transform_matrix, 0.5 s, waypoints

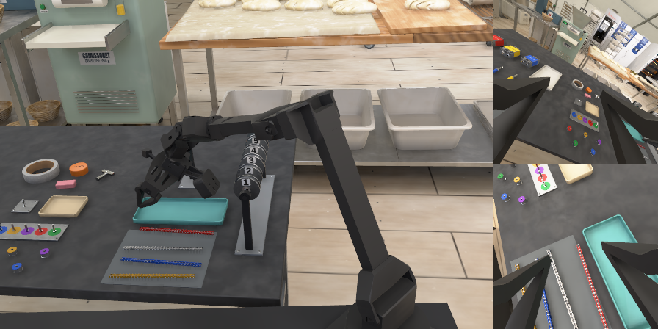R 428 -29 922, 16 55 -82, 97 -26 2, 66. L 256 485 1123, 98 -3 -21, 2 -97 25, 66. Camera -494 -313 1525, 86 6 -50, 3 -100 -7
right matrix: 0.203 0.966 0.161 0.428 0.794 -0.259 0.550 -0.029 0.573 0.016 -0.820 0.922; gripper: 0.066
left matrix: 0.215 0.023 0.976 0.256 0.247 -0.969 -0.032 0.485 0.945 0.248 -0.214 1.123; gripper: 0.066

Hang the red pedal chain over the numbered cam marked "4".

right matrix: 0.203 0.966 0.161 0.430 0.794 -0.259 0.550 -0.022 0.573 0.016 -0.820 0.904
left matrix: 0.215 0.020 0.976 0.256 0.243 -0.969 -0.033 0.485 0.946 0.245 -0.213 1.123
